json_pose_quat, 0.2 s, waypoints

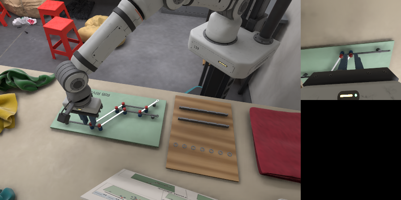R 780 -15 56, 0 0 -100, 62 -78 0, 20. Base. Camera 869 408 650, -42 -47 -77, -76 65 2
{"arm": {"position": [0.780, -0.015, 0.056], "rotation": [0.001, -0.944, -0.329, -0.002], "gripper": 0.020}, "base": [0.000, 0.000, 0.000]}

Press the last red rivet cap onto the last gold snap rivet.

{"arm": {"position": [0.779, -0.015, 0.088], "rotation": [-0.002, -0.944, -0.330, -0.001], "gripper": 0.060}, "base": [-0.001, 0.000, 0.000]}
